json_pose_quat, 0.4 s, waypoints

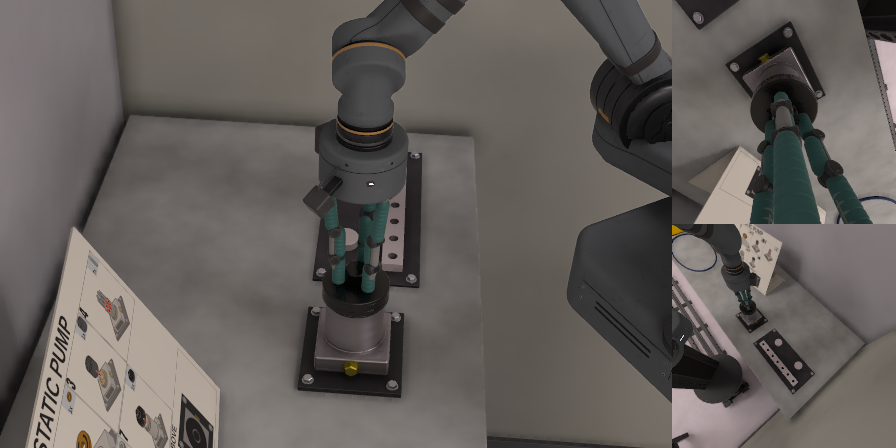R 298 373 988, -1 0 -100, -36 -93 0, 28. Camera -591 926 1880, 68 -40 -62, -49 -87 3
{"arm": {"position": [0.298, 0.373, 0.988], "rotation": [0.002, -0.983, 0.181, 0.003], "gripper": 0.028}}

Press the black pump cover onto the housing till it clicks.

{"arm": {"position": [0.298, 0.373, 0.974], "rotation": [0.003, -0.985, 0.175, 0.001], "gripper": 0.018}}
